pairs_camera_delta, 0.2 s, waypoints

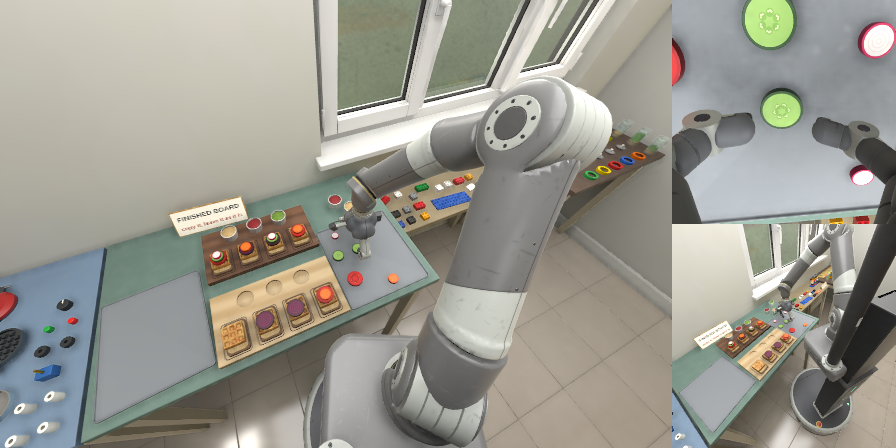R 76 70 880, -1 60 80, -24 -78 58, 44, tips 0 -35 158, 30 117 164, 0 32 160, -30 124 157. Base. Camera 778, 0 -61 -79

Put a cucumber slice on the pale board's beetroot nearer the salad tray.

position x=+0 y=+3 z=+4 rotation rx=+0.6 ry=+0.4 rz=+0.4 grip=-1 thumb thumb_x=+0 thumb_y=+0 thumb_z=+0 index index_x=+0 index_y=+5 index_z=-4 middle middle_x=+0 middle_y=+0 middle_z=+0 ring ring_x=+0 ring_y=+0 ring_z=+0 | base forward=+0 left=+0 turn_left=+0.0
